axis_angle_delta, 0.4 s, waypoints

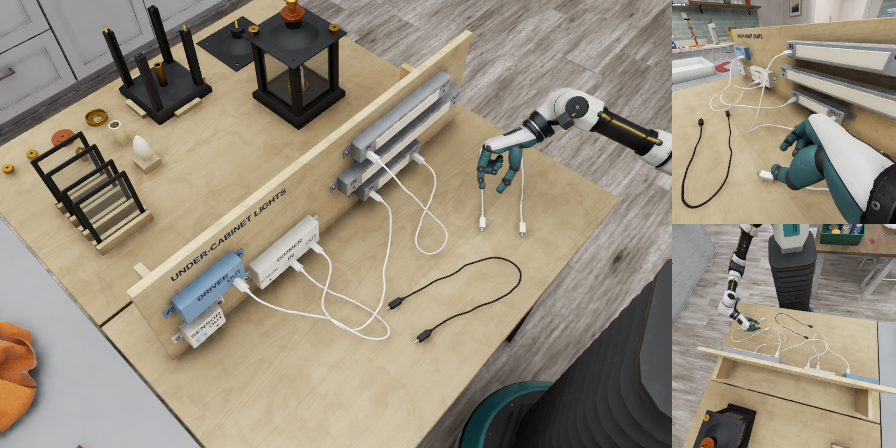R 466 -270 97, -11 64 -76, 96 27 9, 12, tips 15 28 125, 15 67 126, 6 43 74, -10 40 66, -22 39 59. Base. Camera 409 569 1058, 27 -50 -82, -89 -47 0

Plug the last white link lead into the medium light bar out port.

position: -0.5 1.9 -6.2; rotation: 0.35 0.88 0.32 7.1; gripper: 1.2; thumb: 0.1 0.0 0.0; index: 0.0 0.0 0.0; middle: 0.0 0.0 0.0; ring: 0.0 0.0 0.0; little: 0.0 0.0 0.0
base: 0.0 0.0 0.0
